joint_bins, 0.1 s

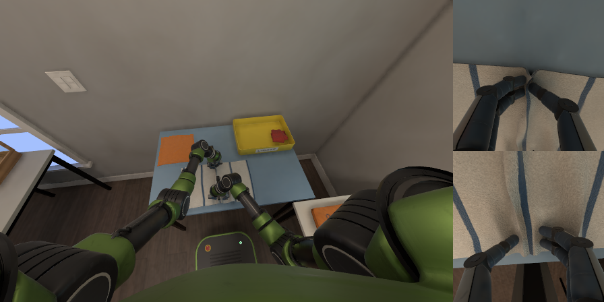R joints -27 -7 96 37 -73 110, 377 -5 799, 0 -1 -100, 1 -100 1, 32, tips 0 -24 144, 12 25 146, -12 25 146. L joints -17 27 52 40 -71 95, 591 0 800, 0 1 -100, 0 -100 -1, 2, tips 0 8 145, 12 -11 146, -12 -11 147. Torso joints 704. Base. Head -8 56. Camera 103 -10 1698, 55 -8 -83, -14 -99 0

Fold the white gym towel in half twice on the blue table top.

128 128 131 128 126 130 65 128 128 128 128 128 128 128 128 128 128 128 128 128 128 128 0 128 128 128 128 128 128 128 128 128 128 128 128 128 128 128
